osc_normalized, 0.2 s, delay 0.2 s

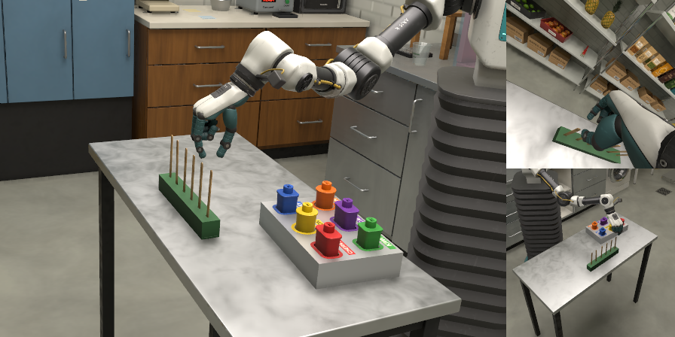R 555 -596 185, 2 -2 -100, 54 -84 3, 11, tips 14 29 124, 15 65 126, 6 44 75, -10 40 66, -21 39 59. Base. Camera 1759 -248 641, -91 -20 -36, -24 97 7

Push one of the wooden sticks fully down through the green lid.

[0.000, 0.000, -0.030, 0.000, 0.000, 0.000, 0.77, 0.000, 0.000, 0.000, 0.000, 0.000, 0.000, 0.000, 0.000, 0.000, 0.000, 0.000, 0.000, 0.000, 0.000, 0.000, 0.000, 0.000, 0.000]
